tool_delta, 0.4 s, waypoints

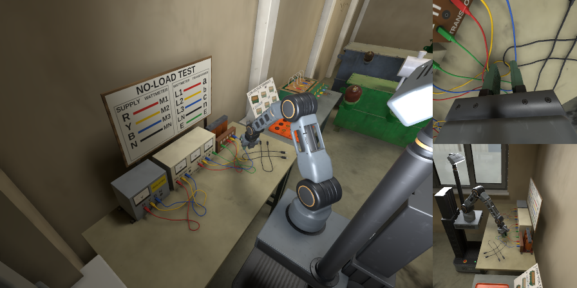R 190 773 958, -10 93 36, 97 1 24, 22. Base. Camera 872, 1 62 78, 100 -2 0

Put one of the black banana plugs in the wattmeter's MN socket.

R565652531488501527500 B500500500
